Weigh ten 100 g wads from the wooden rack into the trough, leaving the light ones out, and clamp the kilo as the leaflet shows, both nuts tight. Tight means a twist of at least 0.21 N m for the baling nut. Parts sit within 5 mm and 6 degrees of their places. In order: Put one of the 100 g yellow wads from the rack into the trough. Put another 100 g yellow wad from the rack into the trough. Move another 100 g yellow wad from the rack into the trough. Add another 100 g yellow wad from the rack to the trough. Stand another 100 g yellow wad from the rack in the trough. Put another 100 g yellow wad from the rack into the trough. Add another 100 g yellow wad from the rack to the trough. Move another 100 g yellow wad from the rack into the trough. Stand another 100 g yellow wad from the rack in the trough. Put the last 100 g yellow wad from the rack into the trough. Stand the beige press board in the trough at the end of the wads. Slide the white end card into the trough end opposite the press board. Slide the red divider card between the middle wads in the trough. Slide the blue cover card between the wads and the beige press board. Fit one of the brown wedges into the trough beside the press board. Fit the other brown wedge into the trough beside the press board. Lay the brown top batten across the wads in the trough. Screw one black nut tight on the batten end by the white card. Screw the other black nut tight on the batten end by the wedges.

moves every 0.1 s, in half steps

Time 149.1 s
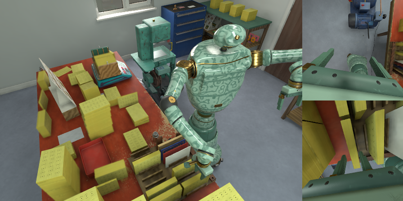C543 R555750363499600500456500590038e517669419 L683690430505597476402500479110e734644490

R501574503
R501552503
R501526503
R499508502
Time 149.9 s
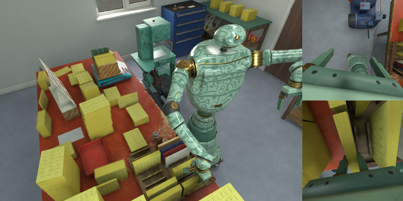C543 R555762364499600500456500590026e520676419 L683691429505597476402500479110e734644490

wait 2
R499498502500500500497
R499494502
R500472500
R500444500
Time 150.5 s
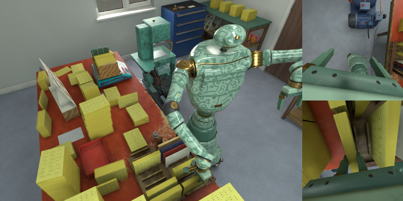C543 R555760364499600500456500590024e519675419 L683691429505597476402500479110e734644490

R500426500e485452501
R499418502
R499404502
R499394502
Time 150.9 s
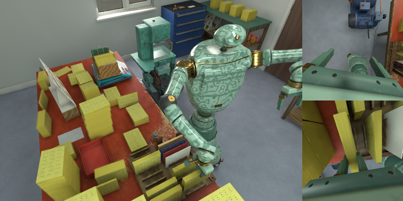C543 R555742364499600500456500590024e515664420 L683691429505597476402500479110e734644490

R501390504
R501394511
R500408530500490500500
R502426549499478502500
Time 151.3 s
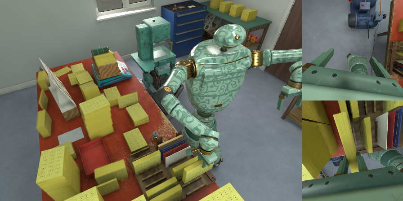C543 R555722365500600499455501589024e510653423 L683691429505597476402500479110e734644490

R502436566499470504500
R502440573499468504500
R504442575499468502500
R503444577499468502500
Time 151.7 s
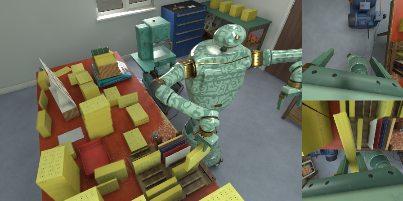C543 R556707381498600497434501576024e502646429 L683691429505597476402500479110e734644490

R503444577499468502500
R503442577499470504500
R504442575499470504500
R505444576499468504500
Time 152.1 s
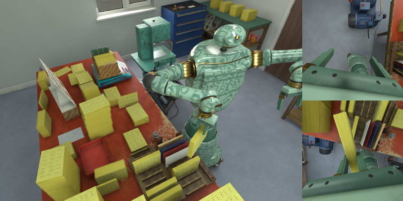C543 R557695397497600494419501559024e495641436 L683691429505597476402500479110e734644490

R504444575499468502500
R503446571501470503500
R501466545501480503500
R500488517
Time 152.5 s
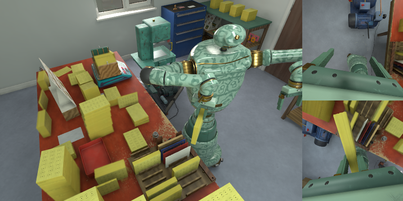C543 R558685411497600492409501541024e492636442 L682690430505597476402500479110e734644490

hold
hold
hold
B499498498
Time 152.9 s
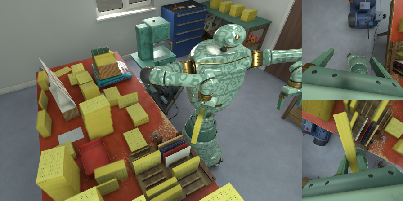C543 R558685411497600493409500541024e492636442 L682691429505597476402500479110e734644490

B497495493
B495491487
B493487481
B491483476
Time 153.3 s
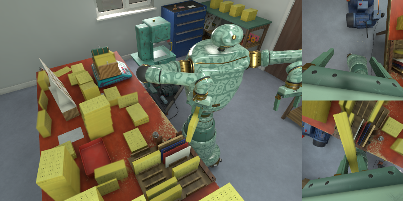C543 R550685414496600493410500544024e486636447 L675691428504597476401500483110e729644486

B490480472
B488477467
B485473462
B483470458
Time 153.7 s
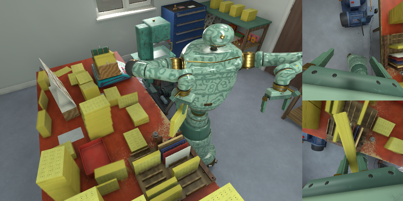C543 R530685423496600493415500552024e468636462 L656691424501597476400500493110e715644478

B482467454
B480465450
B479463446
B478461444
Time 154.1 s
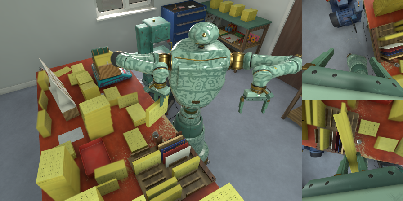C543 R500685440495600494424500565024e446636488 L625691423498597476400500507110e691644467

B476458442
B475457439
B475457437
B475456437
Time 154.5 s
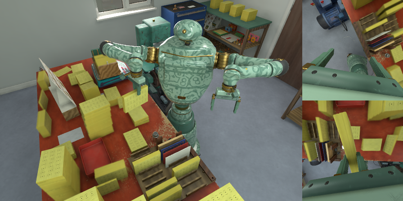C543 R467685468494600495437500577024e423636524 L587690428494597477403500525110e661644459

B474455437
B474455436
B474456436
B475456437
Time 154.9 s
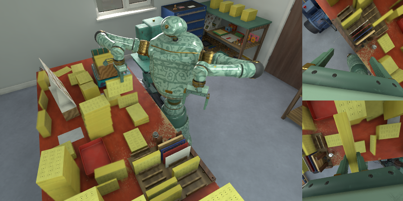C543 R443685497493600496451500587024e407636566 L554691438490597478409500541110e628644456

B475457438
B476458440
B477460442
B478461445
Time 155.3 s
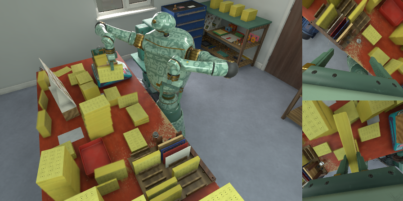C543 R422685534493600497467500595024e399636608 L520691455486597480418500557110e596644460

B479463448
B481466451
B482469455
B484471460
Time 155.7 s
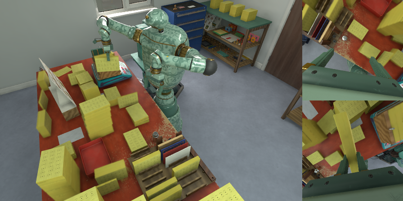C543 R410685568492600498482500598024e399636643 L495690475483597483428500569110e572644467

B486474464
B488477468
B490481473
B492485478
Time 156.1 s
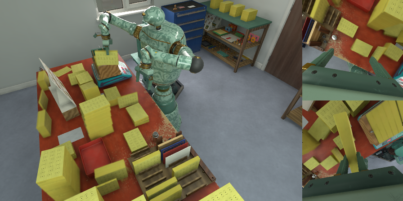C543 R405685592492600499493500600024e401636666 L480690490482597484436500577110e556644473

R503498497 B494488483
B496492489
B497496495
hold
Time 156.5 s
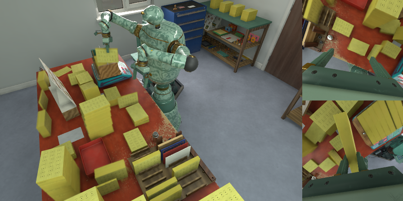C543 R403685602492600499497500600024e403636674 L473690497481597485439500579110e551644476

hold
hold
hold
hold
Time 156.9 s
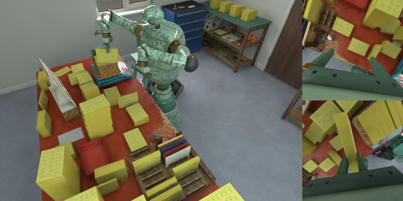C543 R403685602492600500497500600024e403636674 L474691497481597485439500579110e551644476

hold
R500498506500498500500
R486502535499492502500
R470506568499484504500
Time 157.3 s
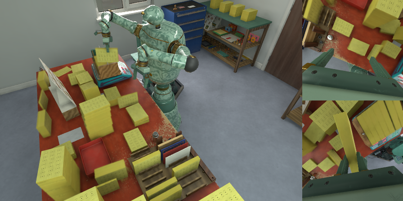C543 R402685605492600499495500600024e404638677 L474691497481597486439500579110e551644476

R464508587499480504500
R465508589501480503500
R466508586501480503500
R464508585501480504500
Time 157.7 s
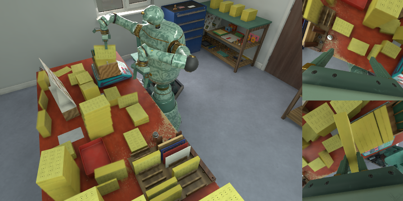C543 R395687623490599497480501598024e410650694 L474690497481597486439500579110e551644476

R464506587501480504500
R464508587501480504500
R464508587502480505500
R466508579502480505500
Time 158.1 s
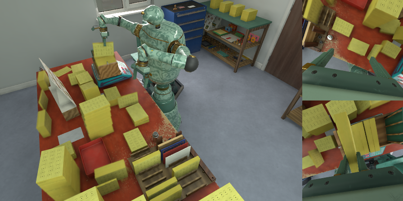C543 R387689642487599495465500594024e419662707 L474690497481597486439500579110e551644476

R479504550501488503500
hold
R499498502
hold
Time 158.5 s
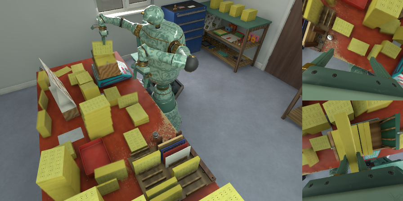C543 R384690648487599495460499592024e423665709 L474690497481597485439500579110e551644476

hold
hold
hold
R501498503
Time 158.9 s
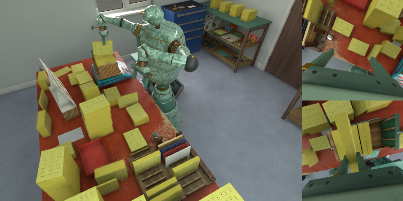C543 R384690648486599495460499592024e423665709 L474691497481597485439500579110e551644476

hold
hold
hold
R481504542
R463508582
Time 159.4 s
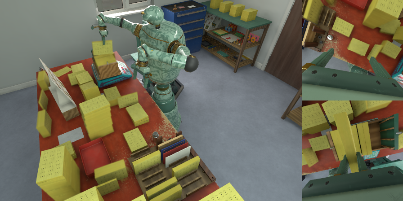C543 R382690652486599495460499592024e424667710 L474691497481597486439500579110e551644476

R455512601
R455514601
R458520591500500500500e533514520
R465530577e525514513
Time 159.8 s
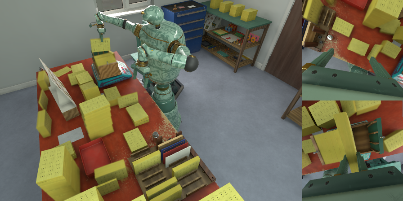C543 R373694673487599494460500592024e432672715 L474690497481597485439500579110e551644476

R479556550
R489580519
R496592505e523536506
R498592499e522540503
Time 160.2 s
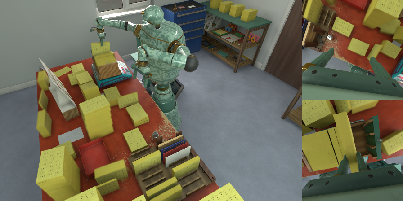C543 R370709679487599495460500592024e436678717 L474691497481597485439500579110e551644476

R501578498e515536499
R504560501
R513534505
R521516507500500500500
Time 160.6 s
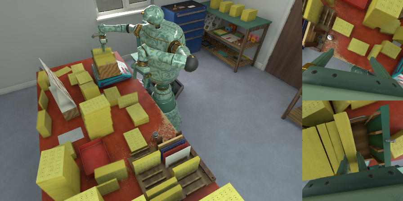C543 R370722680487599495460500592024e440684717 L474690497481597485439500579110e551644476

R508508503505500491500
R491510497509500480500
R483516494510500478500
R487522494506500483500
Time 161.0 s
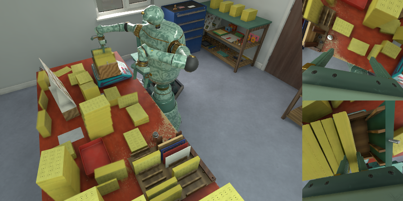C543 R371725680496600499460500592024e434678715 L474690497481597485439500579110e551644476

R493526495493500485500
R497526497482498485500
R499524497484498492500e492492497
R501520498e499490502
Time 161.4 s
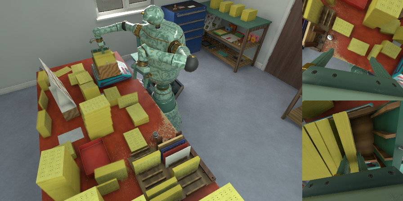C543 R369731678508599491460511591024e430675714 L474691497481597485439500579110e551644476

R501510498e498498499
R501502498500500500509e500498500
Re500498500
hold
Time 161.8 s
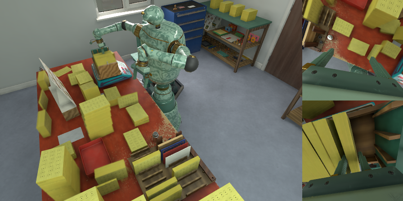C543 R369733678508599491460512591033e430674714 L474690497481597485439500579110e551644476

hold
R500494500
R499468502
R502440501502500501500
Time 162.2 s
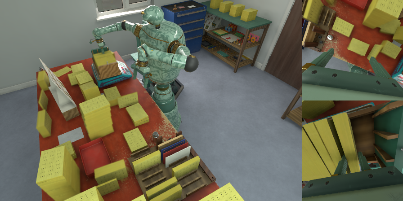C543 R369730678508599491460512591033e430674714 L474691497481597485439500579110e551644476

R511426481508502507500
R520424454514502513500
R529440434513504513500
R534460421507508511500e484490490
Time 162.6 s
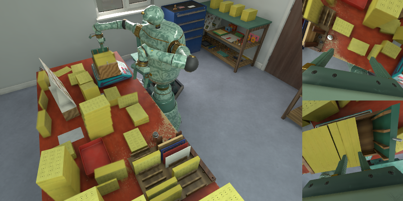C543 R372715670500600498461502592033e430671714 L474691497481597485439500579110e551644476

R539480412503512510500e481490489
R540492408499516510500e477486486
R543496405497516509500
R543496405497514509500
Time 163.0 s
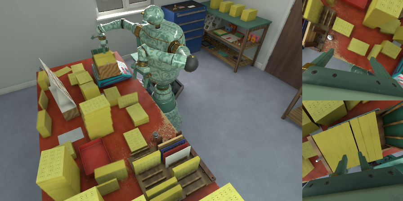C543 R379713653493600500470498595033e425668711 L474691497481597485439500579110e551644476

R543496405497514508500
R543496405495516507500
R543496405495516509500
R543496405495516509500
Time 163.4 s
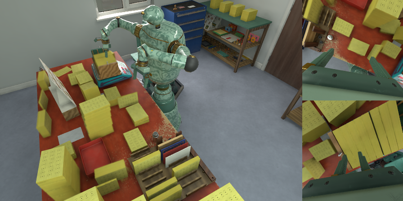C543 R389712630485599499482498598033e414661701 L474691497481597485439500579110e551644476

R543496405497516509500e443448421
R543498407497514509500e446444405
R543496407497514509500
R541496413495514507500
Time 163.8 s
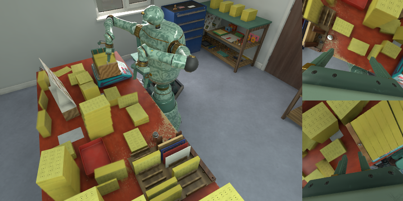C543 R398711610477597500494498600033e402649681 L474691497481597485439500579110e551644476

R525498445496510505500
R511500481
R503500499498500499500
hold
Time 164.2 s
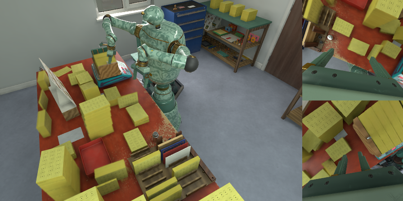C543 R401711603475597500498500600033e399646672 L474690497481597485439500579110e551644476

hold
B503505507
B507513519
B511522531
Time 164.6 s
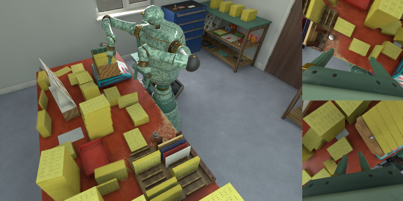C543 R402711598475597498495501600033e398646667 L477690494481597484437500578110e555644474

B516531542
B519539552
B521544560
B523548566
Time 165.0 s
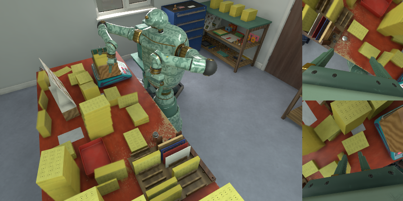C543 R407711568476597496483500598033e395646631 L495691474483597483428500569110e578644464

B524550568
B524550568
B523547565
B521543559
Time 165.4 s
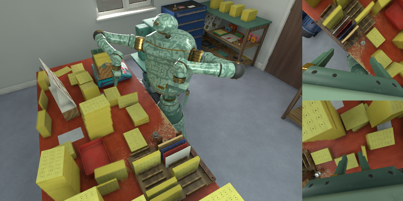C543 R424711523477597491463500593033e398646582 L528691449487597480415500553110e612644456

B518536550
B515529540
B510520528
B505511514
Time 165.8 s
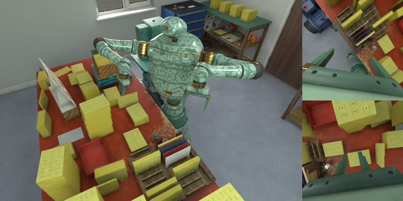C543 R441711493478597488450500587033e405646554 L555691435490597478408499540110e632644455

B503504505
B504502505
B507504510
B511506515
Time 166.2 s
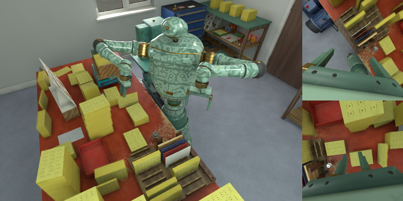C543 R443711489479597487448500585033e406646548 L558690434491597478408500538110e636644455

B514508520
B517510525
B519512529
B522514533
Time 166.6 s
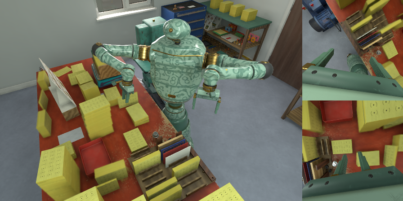C543 R449711473480597485442500581033e408646530 L568690427492597477405500531110e644644454

B525516537
B526517539
B527518541
B529518543
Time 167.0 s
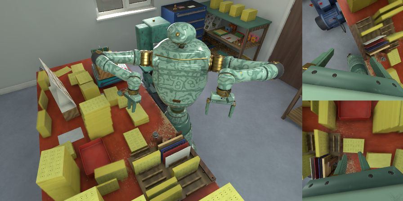C543 R462711450482597483433500574033e414646502 L585691418495597476402500520110e657644453

B530518544
R500500500 B529519543
B528519542
B528518542
